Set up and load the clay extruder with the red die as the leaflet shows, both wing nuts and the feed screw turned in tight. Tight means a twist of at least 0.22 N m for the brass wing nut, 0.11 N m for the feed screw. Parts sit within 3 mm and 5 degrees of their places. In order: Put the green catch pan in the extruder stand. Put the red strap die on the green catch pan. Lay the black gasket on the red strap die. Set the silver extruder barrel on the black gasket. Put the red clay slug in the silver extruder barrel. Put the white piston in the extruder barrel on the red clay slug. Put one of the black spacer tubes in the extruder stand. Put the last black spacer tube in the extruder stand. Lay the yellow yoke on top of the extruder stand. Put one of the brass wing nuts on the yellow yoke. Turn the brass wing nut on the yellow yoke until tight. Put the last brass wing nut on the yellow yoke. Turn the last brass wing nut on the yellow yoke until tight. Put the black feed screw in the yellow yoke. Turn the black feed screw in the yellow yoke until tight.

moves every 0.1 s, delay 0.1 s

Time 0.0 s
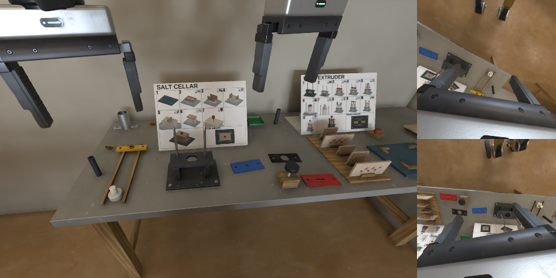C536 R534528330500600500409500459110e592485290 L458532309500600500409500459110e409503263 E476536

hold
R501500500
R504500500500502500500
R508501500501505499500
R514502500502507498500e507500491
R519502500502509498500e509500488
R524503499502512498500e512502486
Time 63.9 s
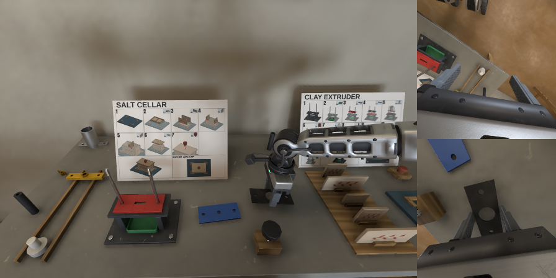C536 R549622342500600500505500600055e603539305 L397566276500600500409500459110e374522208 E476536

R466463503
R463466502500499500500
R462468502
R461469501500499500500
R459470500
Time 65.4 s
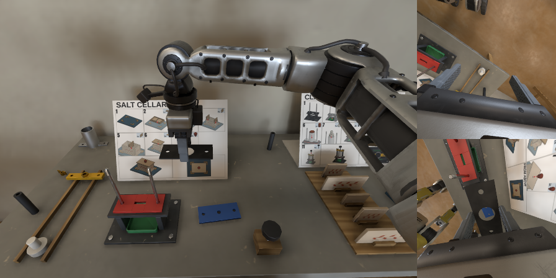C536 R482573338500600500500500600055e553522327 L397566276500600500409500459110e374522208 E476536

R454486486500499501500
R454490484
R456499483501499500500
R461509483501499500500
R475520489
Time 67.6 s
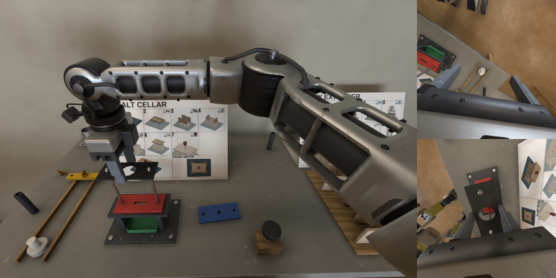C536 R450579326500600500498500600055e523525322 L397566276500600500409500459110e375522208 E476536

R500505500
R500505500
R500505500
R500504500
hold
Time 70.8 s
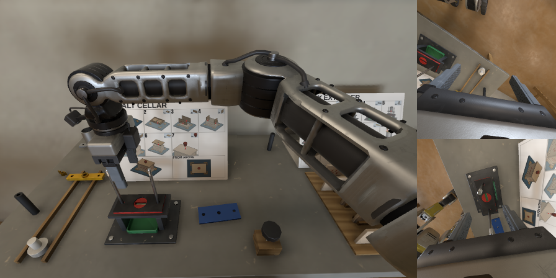C536 R451578326500600500498500600070e523525322 L397567276500600500409500459110e375522208 E476536

R534466497
R545476496
R550484495
R552487495
R553489495
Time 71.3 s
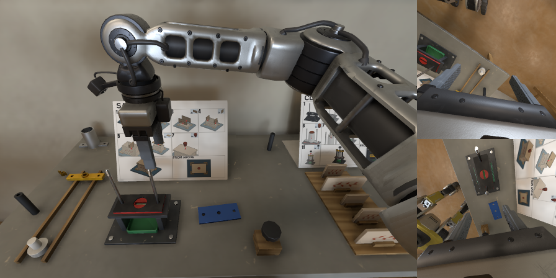C536 R473563324499600501498499600070e542517325 L397567276500600500409500459110e374522208 E476536

R553491496
R553493495
R553494495e553500487
R554496495
R554497495
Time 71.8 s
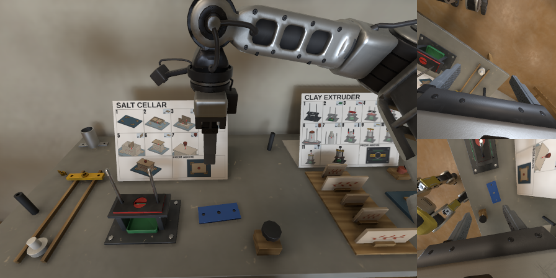C536 R503557322499600501498499600070e571516322 L397566276500600500409500459110e374522208 E476536

R554498495
R554500495
R553504495
R550509496
R540515497
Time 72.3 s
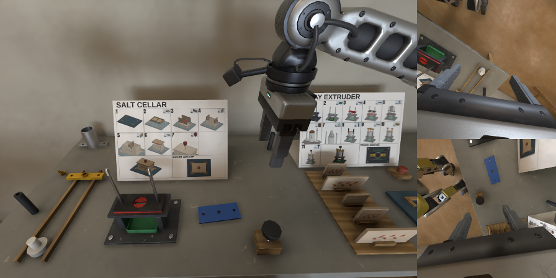C536 R532558319499600501498499600070e598522309 L397566276500600500409500459110e374522208 E476536

R527519498
R513513499
hold
hold
R500500500 B499500501
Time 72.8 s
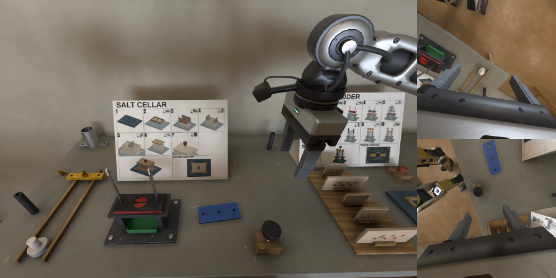C536 R542564318500600500498500600070e609528298 L397566276500600500409500459110e375522208 E476536

B493500509
B481500525
B468499542
R500499498 L500499496 B458498555
B452497562
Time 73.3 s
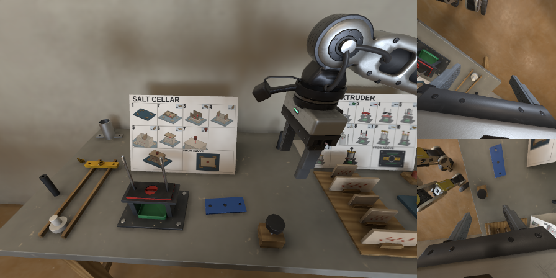C536 R542564318500600500498500600070e610528298 L397566276500600500409500459110e374522213 E476536

R500500500500499501500 B451497564
B454497560
R500500500500500500500 B461498552
B471499538
B484499522
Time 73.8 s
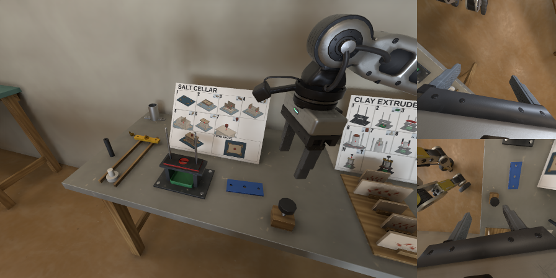C536 R542563318500600500497500600070e609528299 L397566276500600500409500459110e374522212 E476536

B498500508
R501501502 L500501503 B509500507
B519500514
B528501524
R499500501 B536501533
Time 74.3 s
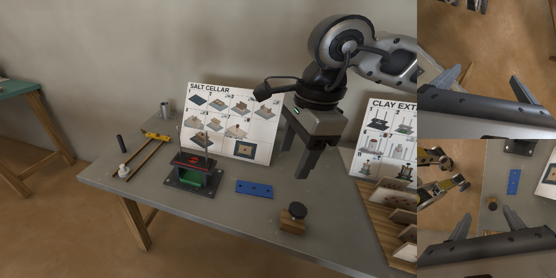C536 R542564318499600500497500600070e610528296 L397566276500600500409500459110e375522208 E476536

B543502540
L499500500 B550502546
R499500501 B557503551
B562503556
B564504559
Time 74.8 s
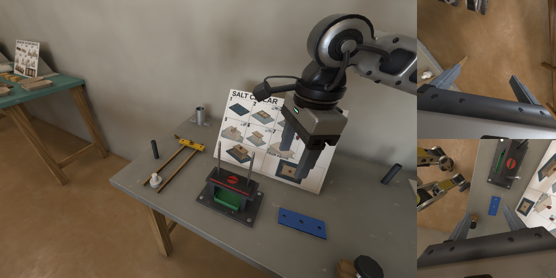C536 R542563318499600500497500600070e612528293 L397566276500600500409500459110e375522208 E476536

B566504561
R499500499 B567504561
B566503560
B563503557
L500500499 B560503554
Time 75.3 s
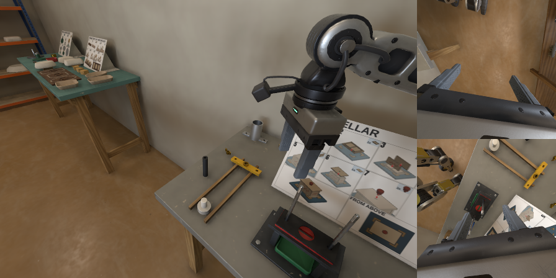C536 R542564318500600500497500600070e612528293 L397566276500600500409500459110e376522207 E476536

B555503550
B549502545
B542502538
B533501530
R501500499 B524500522
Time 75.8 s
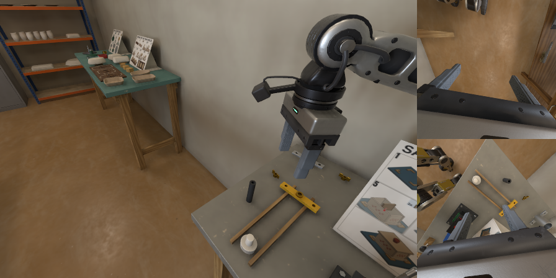C536 R542564318500600500497500600070e610528295 L397566276500600500409500459110e375522207 E476536

L501499499 B515500514
L502499500
R501499499 B501500498
B500500492
B500500487
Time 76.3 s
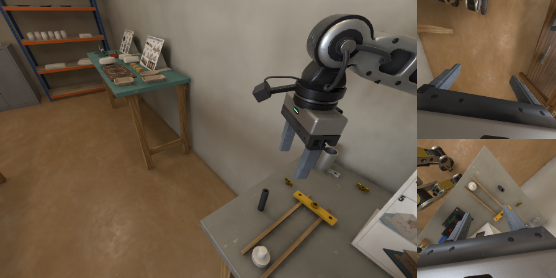C536 R542563318500600500497500600070e609528299 L397566276500600500409500459110e374522208 E476536

B500500483
B500500478
R501500499 L500500500 B500500472
L500500501 B501500467
B501500463
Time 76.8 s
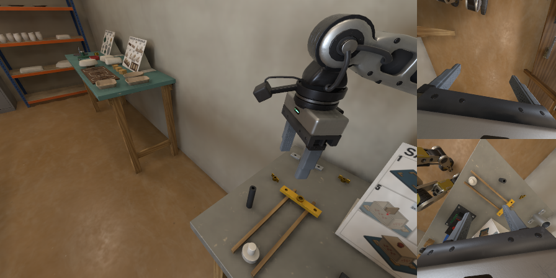C536 R542564318500600500497500600070e608528299 L397566276500600500409500459110e375522207 E476536

R500500501500501500500 B500500458
R500500500 B500500454
L501500500 B500500449
B500500445
B500500441
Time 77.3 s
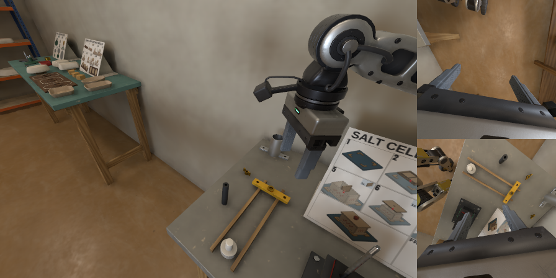C536 R542564318499600500498500600070e607528300 L397566276500600500409500459110e375522206 E476536

B500500438
B500500435
R501500500 B500500432
B500500428
B500500425
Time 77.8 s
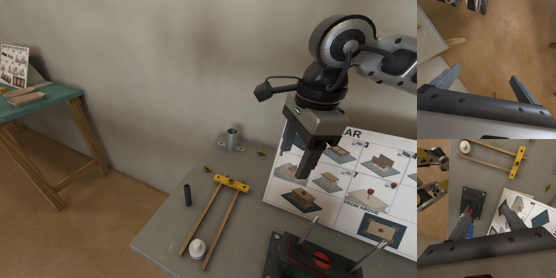C536 R543564318499600500498500600070e607528301 L397566276500600500409500459110e375522205 E476536

B500500423
B500500422
B500500420
B500500418
B500500417
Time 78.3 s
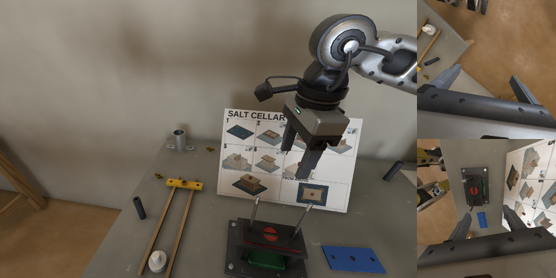C536 R543564318499600500498500600070e607528301 L397566276500600500409500459110e375522204 E476536

B500500416
B500500416
B500500416
L500500501 B500500416
B500500416
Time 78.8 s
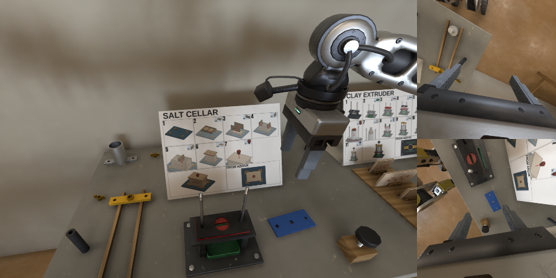C536 R543564318499600500498500600070e607528301 L397566276500600500409500459110e375522204 E476536

B500500417
B500500418
B500500420
B500500421
B500500423
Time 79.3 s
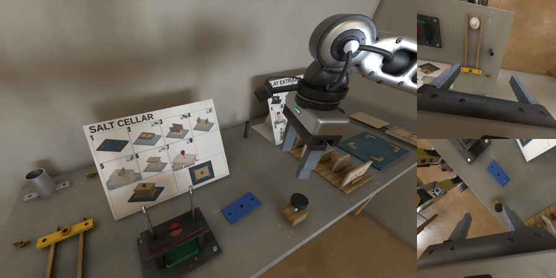C536 R543564318499600500498500600070e607528301 L397566276500600500409500459110e375522205 E476536

B500500426
L500500499 B500500429
B500500431
B500500434
B500500437
